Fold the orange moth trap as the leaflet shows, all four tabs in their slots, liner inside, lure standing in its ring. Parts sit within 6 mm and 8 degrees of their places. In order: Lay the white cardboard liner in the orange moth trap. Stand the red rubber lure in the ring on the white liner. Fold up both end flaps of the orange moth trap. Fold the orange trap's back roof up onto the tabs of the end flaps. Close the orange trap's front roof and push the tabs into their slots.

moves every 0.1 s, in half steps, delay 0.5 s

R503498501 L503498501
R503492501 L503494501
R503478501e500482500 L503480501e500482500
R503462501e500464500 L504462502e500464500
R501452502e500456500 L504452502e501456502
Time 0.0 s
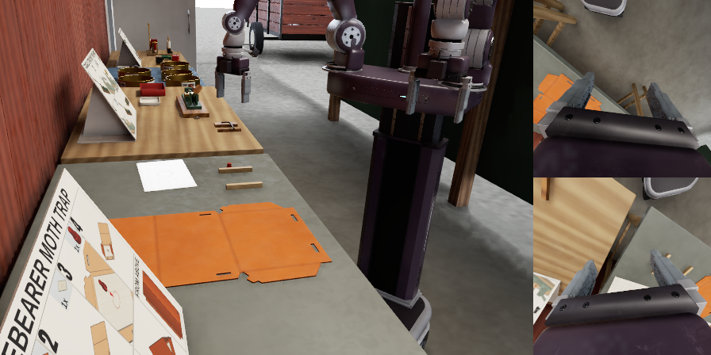C523 R475581609499600500580500440094e518470617 L594561494500600501580500440094e622460539

R502452503e503456501 L501452502e501458502
R503456501e500460500 L501458502e500460500
R503468501e494466499 L503470501e497464495
Re494482499 Le496480493
hold
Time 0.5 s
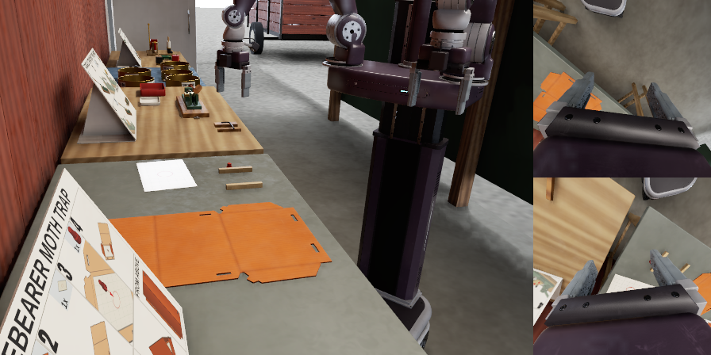C523 R475575609499600500580500440094e519465617 L594556494500600501580500440094e622456539

hold
hold
hold
hold
B504501498
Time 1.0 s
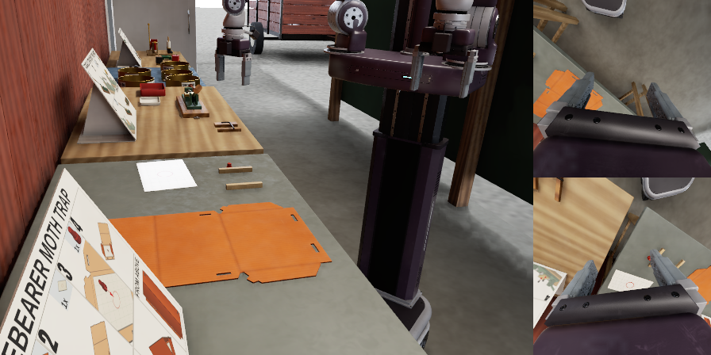C523 R475568609500600500580500440094e518456617 L594548494500600501580500440094e622446539

R502498499 B512503494
B520505490
B527506486
B534507483
B540509480
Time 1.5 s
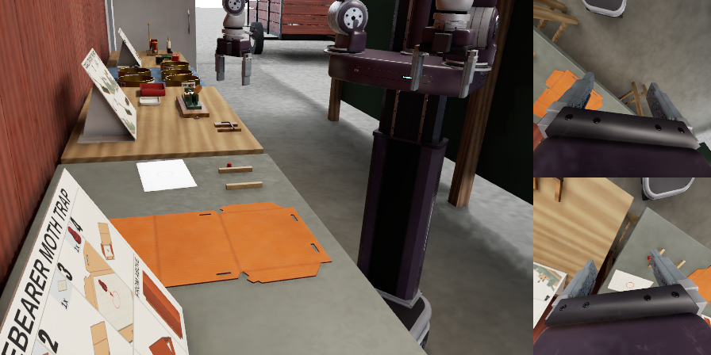C523 R475568609499600500580500440094e518456617 L594548494500600501580500440094e622446539

B546510476
B552511474
B557512472
B560512470
B563513468
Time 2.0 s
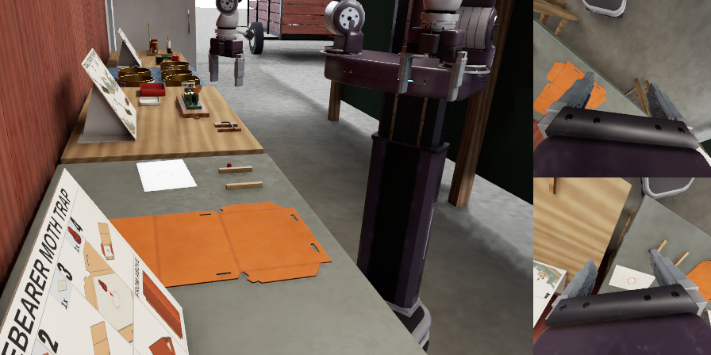C523 R469567602499600500577500436094e514456609 L582548482500600500577500436094e614446527

B565513467
B565513467
L501498502 B565514467
B564514467
B563513468
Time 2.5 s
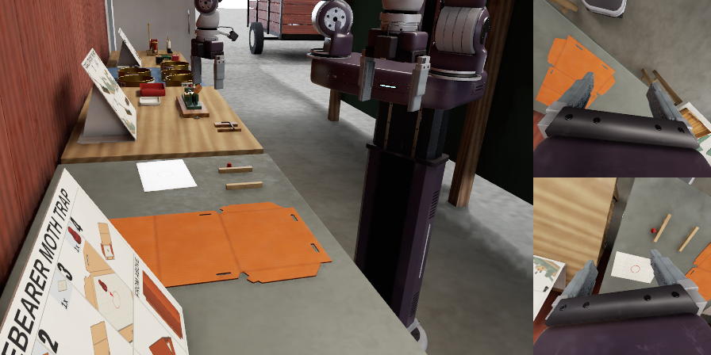C523 R456567590499600500570500428094e501456593 L555548458500600501570500429094e592446501

B560512470
B556512472
B551511474
B546510477
B540508480
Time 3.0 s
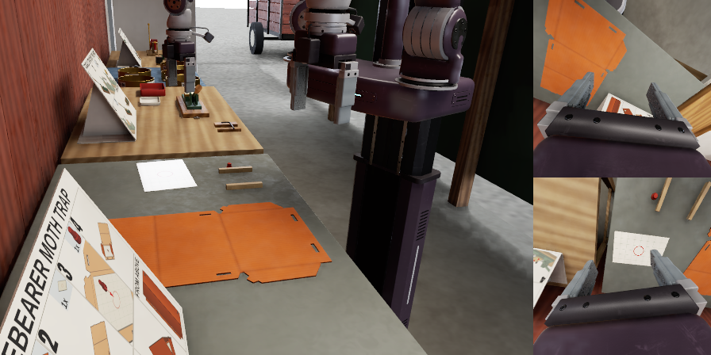C523 R438568577499600500560500420094e484456574 L520548433500600501560500420094e562446471

B533507483
B526506487
B519504490
B511502494
hold
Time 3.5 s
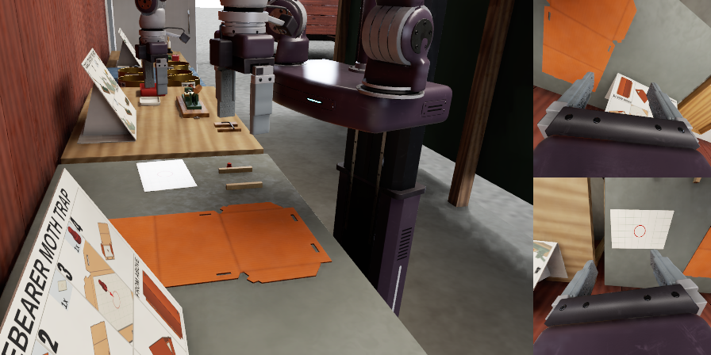C523 R423568568500600500552500414094e467456560 L489548417501600501552500415094e535446450

hold
hold
hold
hold
hold
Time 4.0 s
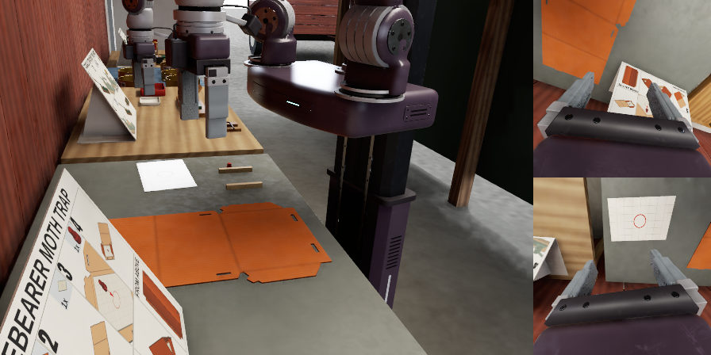C523 R416568565500600500548500412094e460456555 L477548412501600501549500413094e522446442

hold
hold
R504514507500502500492 L493520538500502500492
R505530511500502500484 L480544572500502500484
R504538514500502500500 L471552585500504500500
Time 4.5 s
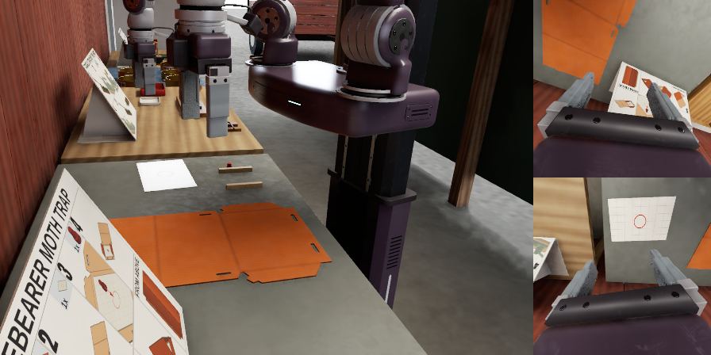C523 R417568565500600500548500412094e459456555 L478548412501600501549500413094e522446442

R503536515500504500492 L473552587501504502492
R504536514 L474552586501504502500
R508534512501504502493 L477550586501504502493
R506532510 L477550586
R505534511500502500492 L476552584501502502492
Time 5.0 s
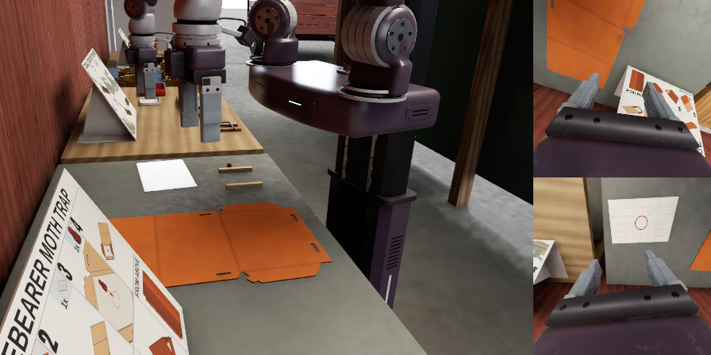C523 R417572567500600500547500412078e457458556 L475554422501600500548500412078e519447444

R506536513500504500500 L474552586501504502500
R506536513500504500492 L474552586504504502492
R503534512 L476550584504504502500
R505534511501504502492 L476550584501504502492
R508534512 L477552586501504502500
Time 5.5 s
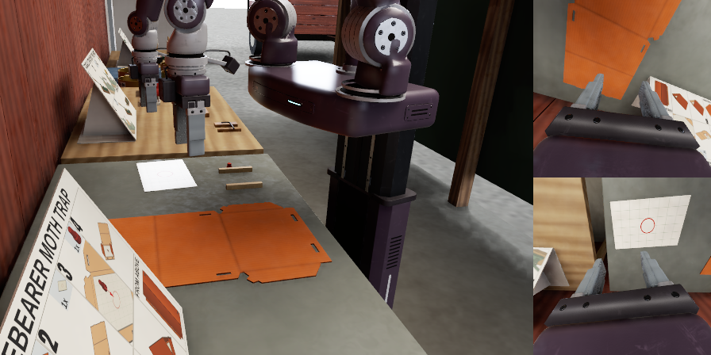C523 R418583571500600500545500411055e452465560 L467569446501600499545499411055e507454452

R508534512500504500492 L475552587502504503492
R505534511 L474550586
R503534512501502502492 L474552586503502501492
R506534513501504502500 L476552584503504501500
R506534513500504500493 L476550584501504502493
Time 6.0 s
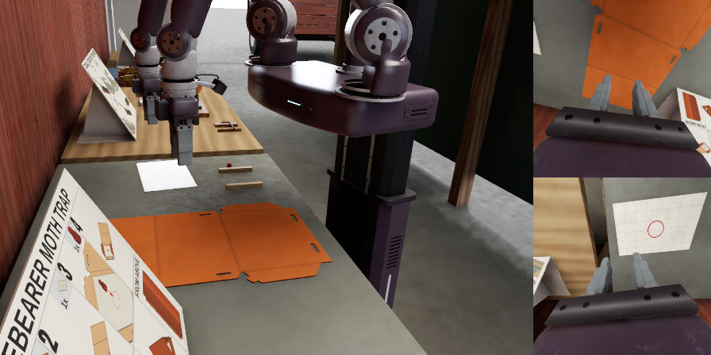C523 R418593574500600500541500409039e447472564 L459583469501600499542499409039e495464464

R506534513 L474550586502504503500
R505534511501502502493 L474552586504504502493
R505536511501504502500 L476552584503504501500
R505534511500504500492 L475550583501504502492
R505532511 L477548579
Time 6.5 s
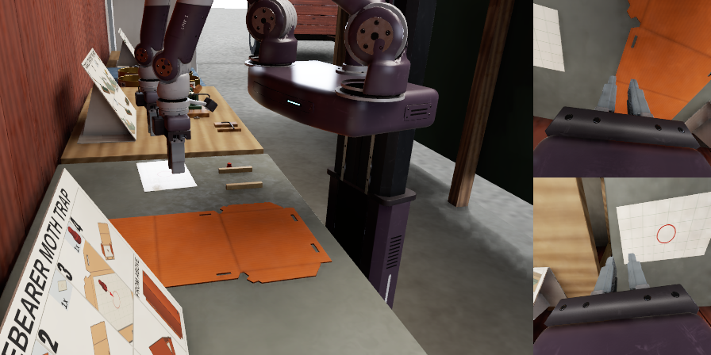C523 R419604578500600500539500408016e444481568 L452598492501600499539499408016e486479480

R506528510500502500500 L479542571501502502500
R504518507 L488528548
R504506502501502502500 L495512522
L498502508
L501500502
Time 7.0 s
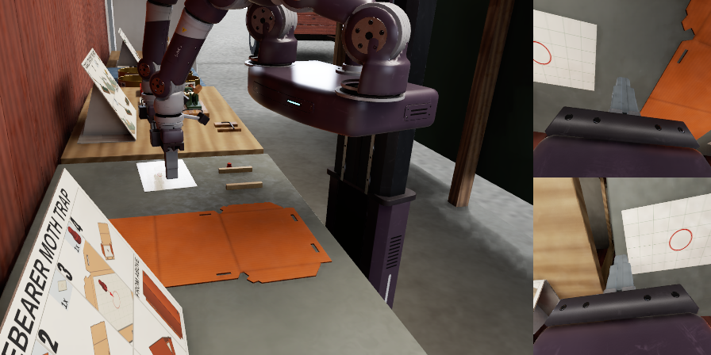C523 R419614582500600500536500407000e441490572 L445612515501600499536499407000e483498494

R502498499 L502498499501502502500
hold
L503498501
hold
hold
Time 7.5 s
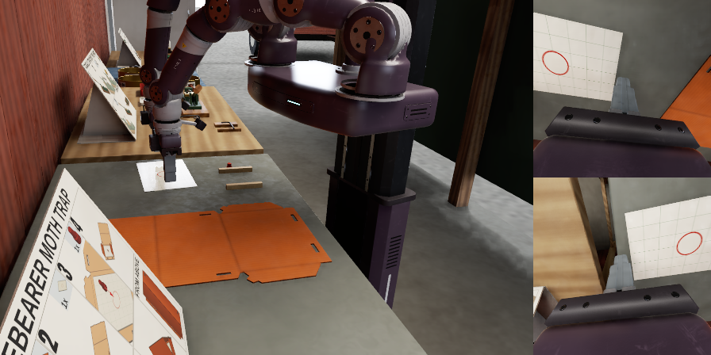C523 R420618583500600500535500406000e440494573 L442618524501600499535499406000e483509500

R503496498 L505498497
L505496497
R504496500
hold
hold
hold
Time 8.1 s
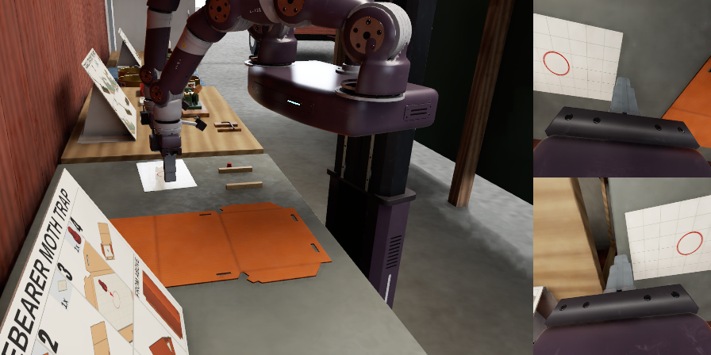C523 R420618583500600500535500406000e440494573 L442618525500600500535500406000e483509500

R502518496500502500500 L506522498
R503536493 L509542499
R504532495 L506536498
R503516498 L503518498
R504510500 L503510498
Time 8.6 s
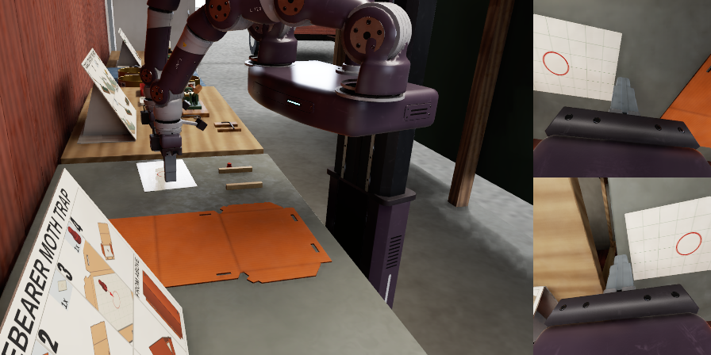C523 R420617583500600500535500406000e441494573 L442618524500600500535500406000e483509500

R504508500 L504508500
R502504499 L504506500
hold
hold
L503504501
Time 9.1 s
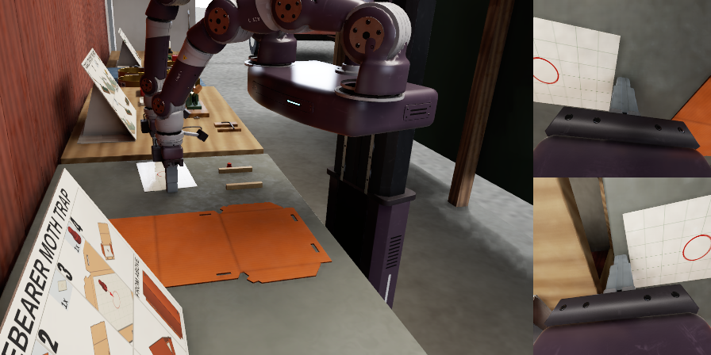C523 R420624582500600500534500406000e439500573 L443625524500600500535499406000e483515500

R502500496 L502502503
R503500493 L502502506
R505500492 L500502507
R505500492 L500502507
R505500492 L499502510
R505500492 L499502510
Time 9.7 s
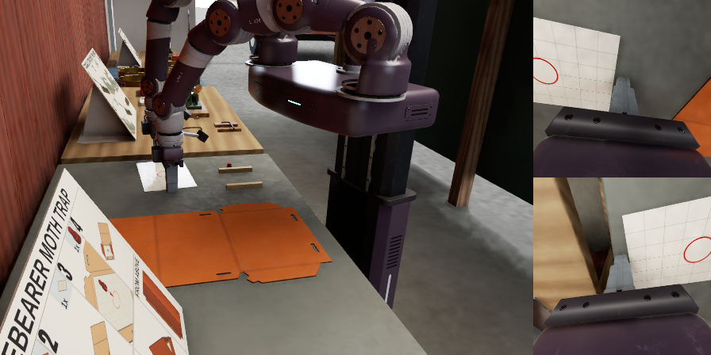C523 R421625582500600500534500406000e439501574 L443625524500600500534499406000e482516500

R505500492500502500500 L499502510503502501500
R505492492499508498500 L498494508503508501500
R506486494498514497500 L498488508500514504500
R507490493503510486500 L497488507496510517500
R510498494509502473500 L497492507494502528500
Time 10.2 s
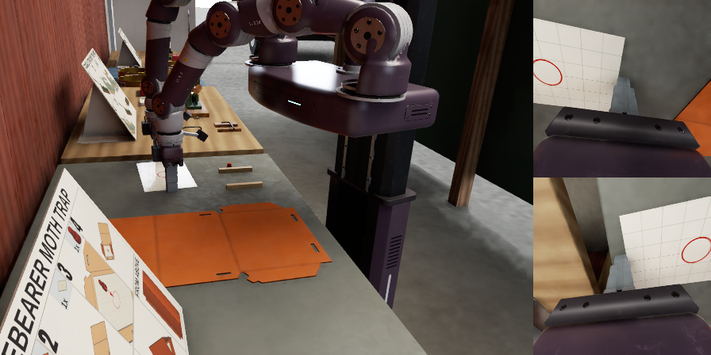C523 R421625581500600500534501406000e439501573 L443625525501600499534499406000e483517501

R510500494506486477500 L501496509498488523500
R506500491497474492500 L501496509505476508500
R505502490490480511500 L499498506510480489500
R507500493486494523500 L497496507512494478500
R511488495492506517500 L495482510511506484500
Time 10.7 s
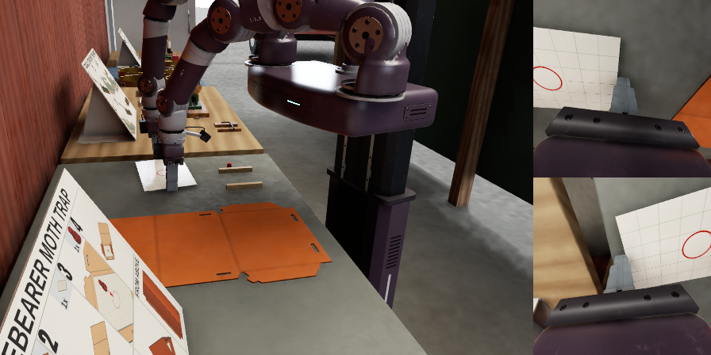C523 R421624581506600503528501404000e438499571 L443625525494600495529497404000e484515502

R513472494496514505500 L495468510507514496500
R512456490497510499500 L495452508
R511450491 L495444508
R511462491 L495456508
R509480492 L497474509
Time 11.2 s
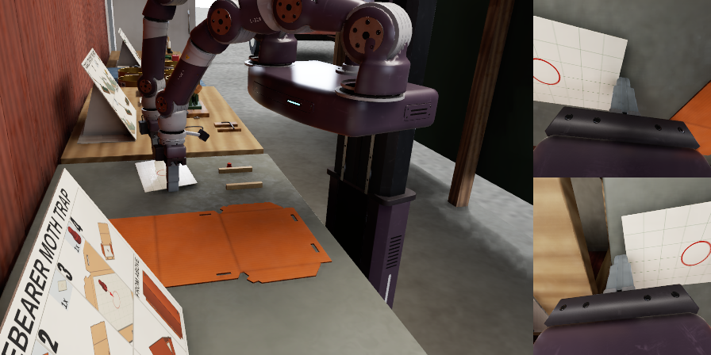C523 R420624581501600501539501408000e437500571 L443625525500600498539498408000e484515502

L495486510
hold
hold
hold
B500501501
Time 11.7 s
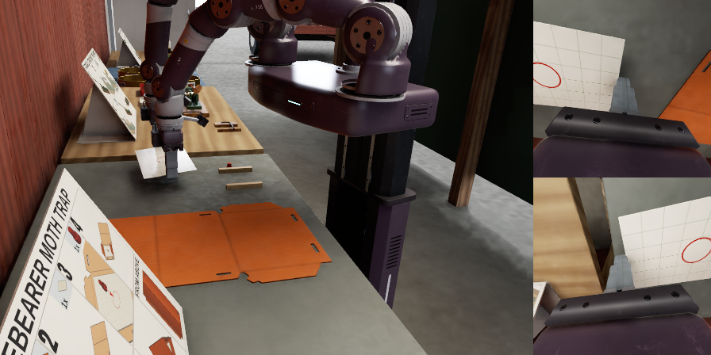C523 R421613581499600502534502406000e441490571 L443615525501600498534498406000e483507501

B495507508
B487519520
B479531532
B472539542
B469543547
R513498491 L498492508504502502500 B469543547
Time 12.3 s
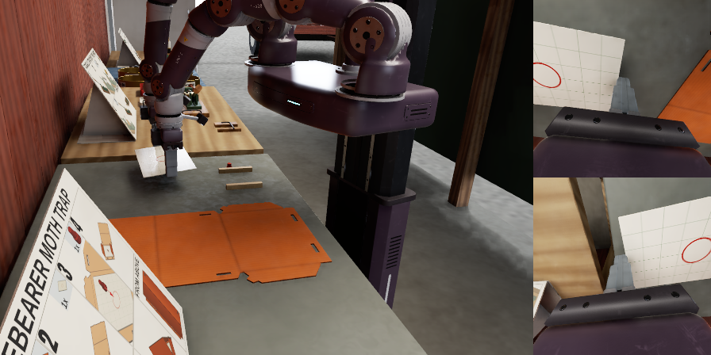C523 R420613581499600501534502406000e441489571 L443615525501600498535498406000e484507501

B473539542
B479530533
B487518520
hold
hold
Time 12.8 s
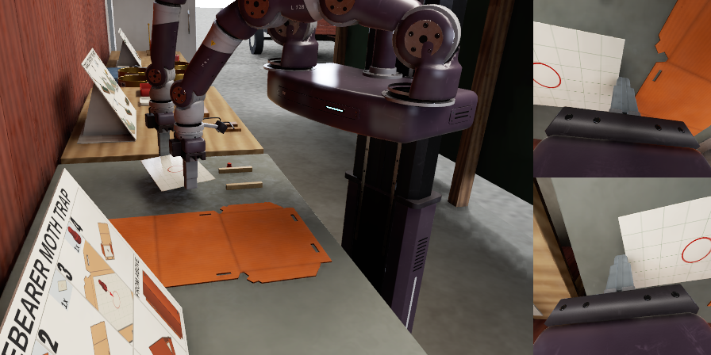C523 R432613556499600502546502411000e453489549 L461614504501600499546498411000e504506485

hold
hold
hold
hold
hold
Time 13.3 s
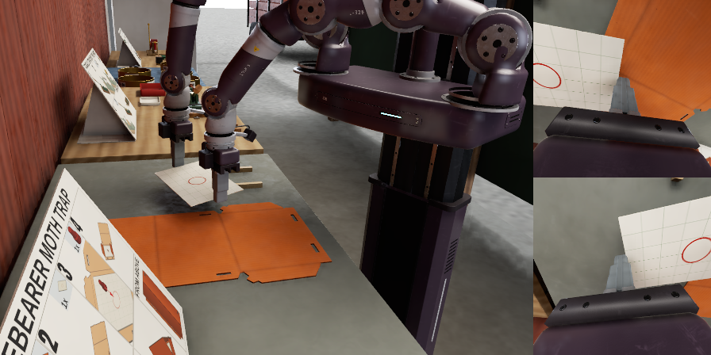C523 R443612538498600502555502416000e464489533 L478614489501600499554498416000e522507475

hold
hold
hold
hold
hold
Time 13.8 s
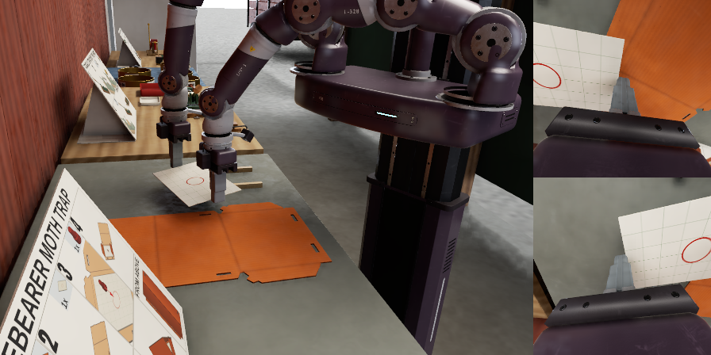C523 R442613538499600501555502416000e464489533 L477614489501600499554498416000e522507475

hold
hold
R520502487498502497500 L500494500
R530502481498504497500 L508496490504502502500
R543502470498506497500 L516496478504506502500
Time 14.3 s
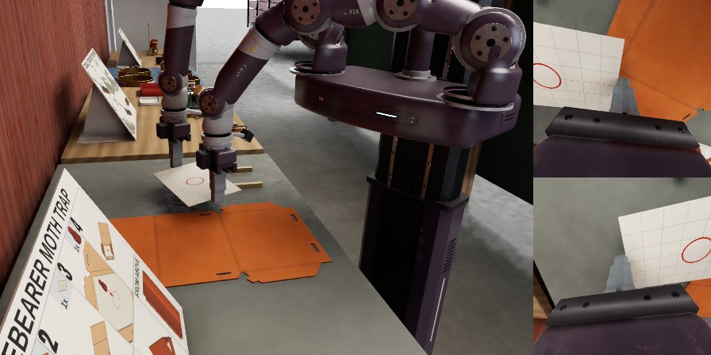C523 R442613538499600501555502416000e464489533 L477615490502600498554498416000e522507475

R552504462498508497500 L523498469502508503500
R562504456499508498500 L529500460502510503500
R568506451498510497500 L533500455503510505500
R572504449498510497500 L536498453502510503500
R576504451501510497500 L536498453502510503500
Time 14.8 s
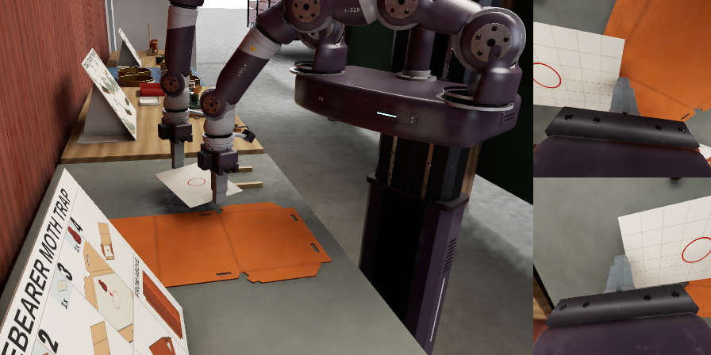C523 R444613537499600501553502415000e464489532 L478615488502600499554498416000e522506474

R575504454501510497500 L534496452502510503500
R571502452498510497500 L534496452502512503500
R569500448497510495500 L536498453502512503500
R569502448497510495500 L536498453500510504500
R570504450498510497500 L535500454500510504500
